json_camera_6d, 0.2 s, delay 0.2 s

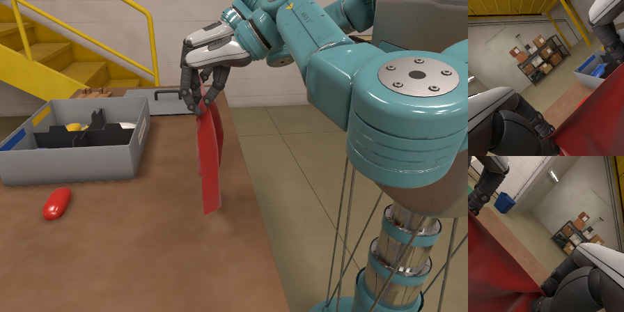R -85 -166 727, -24 88 40, -93 -9 -35, 0, tips 13 39 125, 18 50 125, 3 47 125. L -63 -90 588, -24 81 53, 97 21 12, 0, tips 14 -41 125, 23 -49 125, 3 -46 125. Base. Camera 510, 0 -88 -48
{"right": {"position": [-0.085, -0.166, 0.727], "rotation": [0.276, 0.457, -0.846, -0.931, -0.090, -0.353], "gripper": 0.000, "thumb": [0.013, 0.039, 0.125], "index": [0.018, 0.050, 0.125], "middle": [0.003, 0.047, 0.125]}, "left": {"position": [-0.063, -0.090, 0.588], "rotation": [0.017, -0.547, 0.837, 0.970, 0.210, 0.118], "gripper": 0.000, "thumb": [0.014, -0.041, 0.125], "index": [0.023, -0.049, 0.125], "middle": [0.003, -0.046, 0.125]}, "base": [0.000, 0.000, 0.000]}

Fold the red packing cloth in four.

{"right": {"position": [-0.085, -0.165, 0.726], "rotation": [0.275, 0.459, -0.845, -0.932, -0.090, -0.352], "gripper": 0.000, "thumb": [0.017, 0.060, 0.116], "index": [0.019, 0.036, 0.119], "middle": [0.004, 0.041, 0.122]}, "left": {"position": [-0.063, -0.089, 0.586], "rotation": [0.017, -0.549, 0.836, 0.971, 0.210, 0.118], "gripper": 0.000, "thumb": [0.017, -0.061, 0.117], "index": [0.020, -0.036, 0.120], "middle": [0.005, -0.040, 0.122]}, "base": [0.000, 0.002, 0.000]}
